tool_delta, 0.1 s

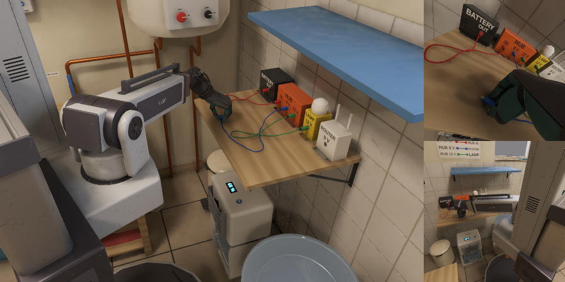R 27 706 1161, 0 99 12, 100 -1 7, 13, tips 15 32 122, 21 62 123, 4 57 124, -12 53 120, -28 54 107. Base. Camera 722, -1 58 81, 100 2 0

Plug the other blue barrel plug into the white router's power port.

R500499502501500500487t502519493i500494498m501496497r500503500l500503501 B500500500
